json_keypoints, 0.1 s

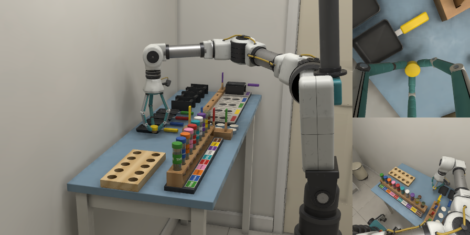R 643 -348 893, 0 0 -100, -51 86 0, 24, tips 0 -16 197, 17 10 199, -17 11 199. Base. Camera 96 1334 1467, 25 -92 -29, -97 -26 0
{"arm": {"points": [643.4, -347.9, 1013.2, 654.5, -367.3, 893.3, 632.2, -329.3, 893.2], "thumb": [0.0, -15.7, 197.1], "index": [16.7, 10.3, 198.7], "middle": [-16.5, 11.4, 199.1]}, "base": [0.0, 0.0, 0.000]}

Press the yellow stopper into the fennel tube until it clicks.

{"arm": {"points": [622.7, -339.9, 1071.7, 641.7, -372.6, 952.4, 606.4, -311.3, 951.0], "thumb": [0.0, 21.1, 180.4], "index": [-32.3, -18.7, 168.7], "middle": [32.5, -19.6, 168.1]}, "base": [0.1, -0.1, 0.000]}
